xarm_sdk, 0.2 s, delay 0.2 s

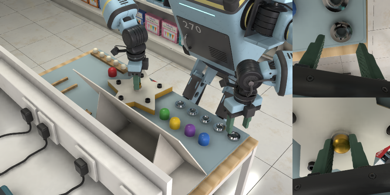R 429 -57 63, 0 1 -100, -79 -62 0, 27. L 364 356 64, 0 1 -100, -93 38 0, 54. Base. Camera 1117 694 809, -55 -56 -62, -71 71 -1
right.set_servo_cartesian([429.4, -56.9, 62.8, -179.8, 0.7, -51.9])
right.set_gripper_position(208)
left.set_servo_cartesian([363.6, 356.0, 64.0, -179.9, 0.5, -112.3])
left.set_gripper_position(421)
base.move(0.0, 0.0, 0.0)

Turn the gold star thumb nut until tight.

right.set_servo_cartesian([429.3, -56.7, 61.8, -179.8, 0.7, -52.4])
right.set_gripper_position(324)
left.set_servo_cartesian([363.2, 351.8, 41.9, -179.9, 0.5, -112.3])
base.move(0.0, 0.1, 0.0)
